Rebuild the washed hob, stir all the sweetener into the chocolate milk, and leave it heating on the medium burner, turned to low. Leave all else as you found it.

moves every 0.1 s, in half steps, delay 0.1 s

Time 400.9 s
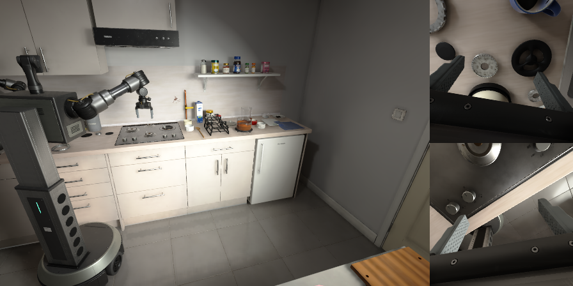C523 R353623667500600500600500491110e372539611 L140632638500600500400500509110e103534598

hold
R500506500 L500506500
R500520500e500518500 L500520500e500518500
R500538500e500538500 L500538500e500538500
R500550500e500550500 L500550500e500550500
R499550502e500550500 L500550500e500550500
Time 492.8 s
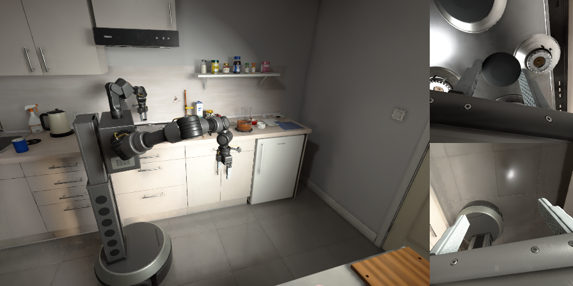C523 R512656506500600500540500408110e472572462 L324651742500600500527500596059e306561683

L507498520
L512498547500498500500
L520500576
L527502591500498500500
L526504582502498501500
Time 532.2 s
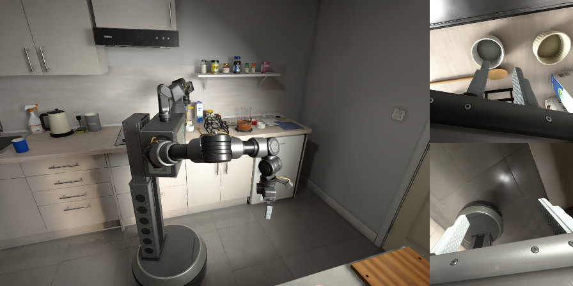C523 R555656433500600500498500400110e500572410 L433632747499600500515500599036e429556677

L638482487500566497500
L638484487500564497500
L638484487501566498500
L641486486501566498500
L639490485500566497500
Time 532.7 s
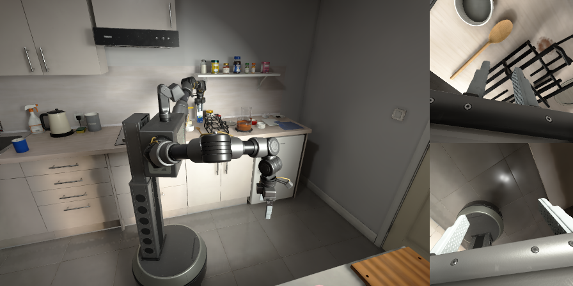C523 R555656433500600500498500400110e500572410 L467627743499600500565500576036e449553674

L635500487498564499500
L626510490498560499500
L596526493501546498500
L564534496500530497500
L530524500500516497500
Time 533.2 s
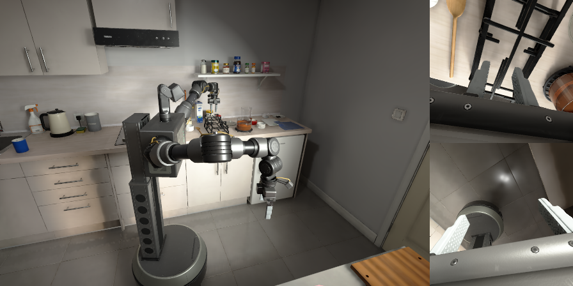C523 R555656433500600500498500400110e500572410 L498629740499600500594501534036e469559672

L509508502
hold
hold
hold
hold
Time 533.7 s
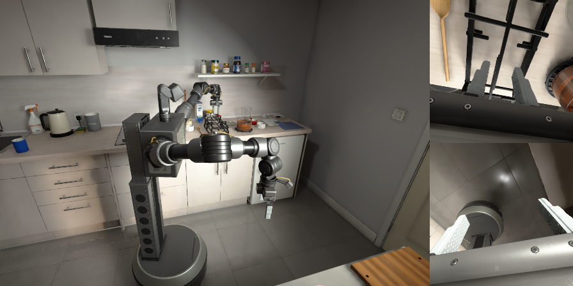C523 R555656433500600500498500400110e500572410 L502632740500600499596500527036e471561672

hold
L497500500
hold
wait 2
L499522502
L499546502503500500500
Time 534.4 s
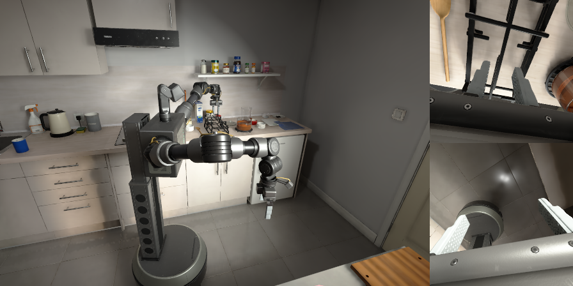C523 R555656433500600500498500400110e500572410 L502632740500600500596500527036e470561672

L499558502
L500550503
L499542502
L498538499
L500534500
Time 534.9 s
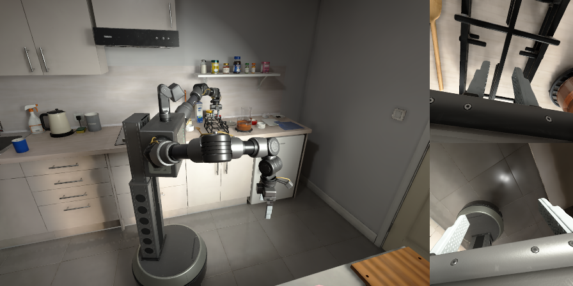C523 R555656433500600500498500400110e500572410 L501644741500600501596500527036e470565675

L500530500
L500518500
hold
hold
hold
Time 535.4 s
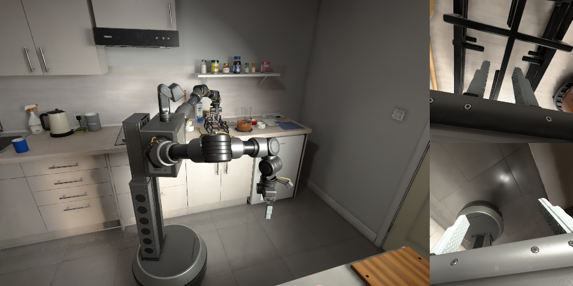C523 R555656433500600500498500400110e500572410 L501649741500600501596500527036e470567676

hold
L500500500500500500464
hold
hold
hold
hold
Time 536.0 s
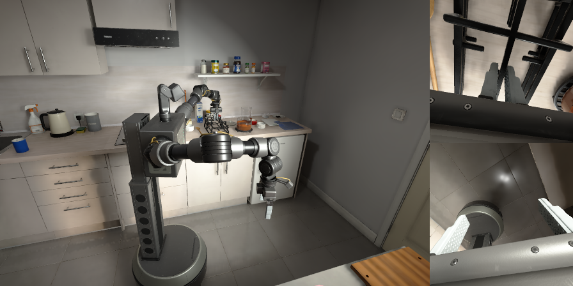C523 R555656433500600500498500400110e500572410 L501649741500600501596500527007e470567676

hold
L500496500
L500480500
L500456500
L498422499
L494394495
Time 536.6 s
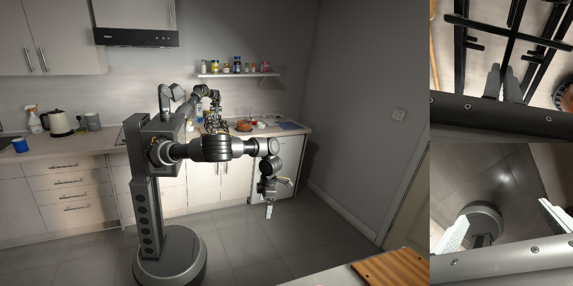C523 R555656434500600500498500400110e500572410 L502646741500600500596500527007e470566675

L482372491
L466370492
L446382492
L428400493
L412414491
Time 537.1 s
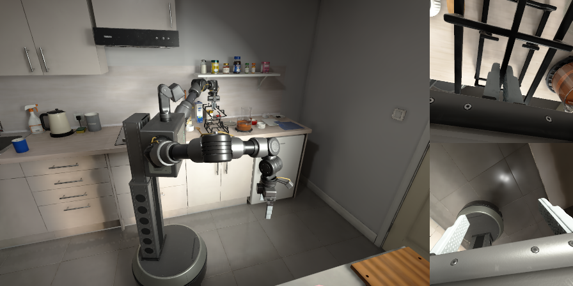C523 R555656433500600500498500400110e500572410 L494620740500600500596500527007e467555670

L400424489500498500500
L392436486
L388446485
L385458486
L382466486
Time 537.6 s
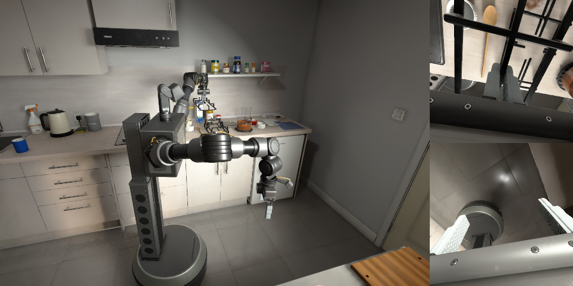C523 R555656433500600500498500400110e500572410 L469606738500600500596500527007e453542664

L380474487
L380480487
L378484485
L381490485
L381494485
